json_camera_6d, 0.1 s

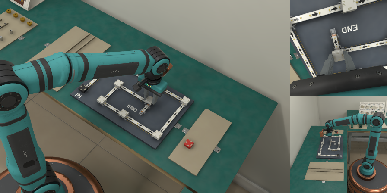R 22 9 1454, -7 63 78, -82 -48 32, 29. Camera 1179, 7 -63 -78
{"arm": {"position": [0.022, 0.009, 1.454], "rotation": [-0.571, 0.612, -0.546, -0.818, -0.481, 0.316], "gripper": 0.029}}

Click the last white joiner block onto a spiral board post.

{"arm": {"position": [0.021, 0.016, 1.461], "rotation": [-0.572, 0.612, -0.546, -0.818, -0.481, 0.316], "gripper": 0.000}}
